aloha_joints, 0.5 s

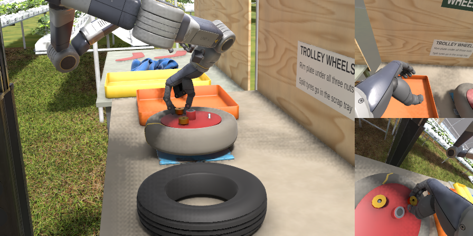R joints 15 68 -94 62 108 -87 -108, 417 -27 107, 0 0 -100, -88 48 0, 19, tips 15 30 124, 24 64 125, 6 64 125, -10 42 56, -22 42 51. L joints 96 30 -68 109 65 -71 18, 463 295 239, 23 -64 -73, -96 -28 -6, 63, tips 15 -8 124, 21 -86 125, 4 -86 125, -12 -87 122, -28 -89 109. Torso joints 716. Base. Camera 286 -1257 457, 9 95 -29, 99 -11 -3
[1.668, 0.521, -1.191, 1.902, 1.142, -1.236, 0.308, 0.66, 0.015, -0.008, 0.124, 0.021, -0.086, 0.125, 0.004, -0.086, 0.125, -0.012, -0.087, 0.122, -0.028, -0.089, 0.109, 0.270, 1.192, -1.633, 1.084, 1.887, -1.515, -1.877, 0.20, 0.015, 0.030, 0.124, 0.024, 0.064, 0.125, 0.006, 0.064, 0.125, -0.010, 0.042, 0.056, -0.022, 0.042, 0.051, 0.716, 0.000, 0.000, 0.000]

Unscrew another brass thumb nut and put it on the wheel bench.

[1.668, 0.520, -1.192, 1.902, 1.141, -1.236, 0.309, 0.66, 0.015, -0.007, 0.124, 0.021, -0.086, 0.125, 0.004, -0.086, 0.125, -0.012, -0.087, 0.122, -0.028, -0.089, 0.110, 0.022, 1.251, -1.682, 0.902, 1.811, -1.771, -2.409, 0.22, 0.015, 0.027, 0.124, 0.024, 0.066, 0.125, 0.006, 0.066, 0.125, -0.010, 0.042, 0.056, -0.022, 0.042, 0.051, 0.717, 0.000, 0.000, 0.000]
